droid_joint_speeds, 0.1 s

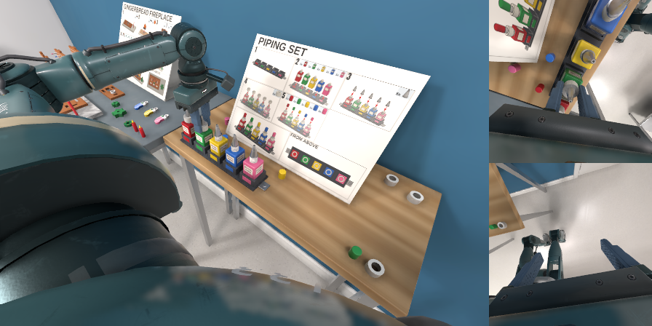R joints 119 80 -83 127 -63 114 -127, 287 -326 242, 0 0 -100, 0 -100 0, 110. L joints 38 86 -33 106 88 -96 -60, 375 466 89, 1 1 -100, -98 -21 -1, 28. Torso joints 367. Base. Camera 90 54 436, 52 47 -72, 67 -75 0

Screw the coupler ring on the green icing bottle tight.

[0.00, 0.00, 0.00, 0.00, 0.00, 0.00, 0.00, 0.00, -0.02, -0.01, 0.02, -0.01, 0.00, 0.00, -2.10, 0.78, 0.000, 0.000, 0.000, 0.00]
